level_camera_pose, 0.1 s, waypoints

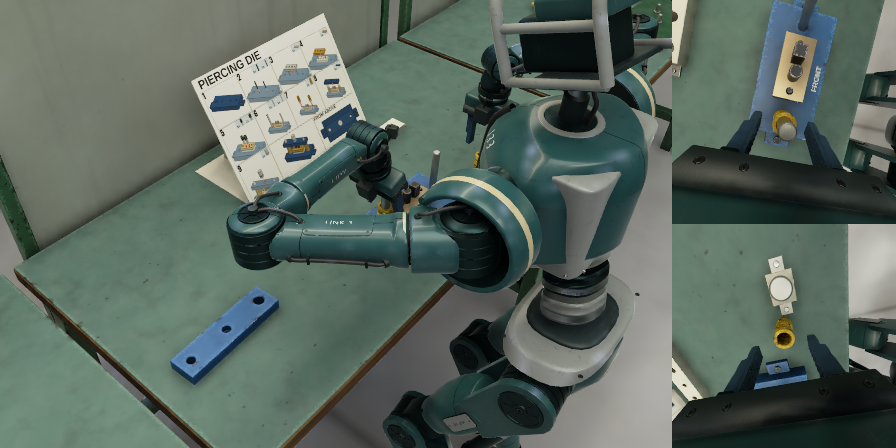R 339 914 1256, 0 100 0, 75 0 -66, 64. L 101 907 1040, 22 94 27, 76 1 -65, 60. Base. Camera 1834, 0 68 73, 100 0 0
R585729564500600500575500434064 L525727510522594527576501435060 B500500500

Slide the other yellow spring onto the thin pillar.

R585729564499600500575501434064 L513722500510595529594501466092 B501500500
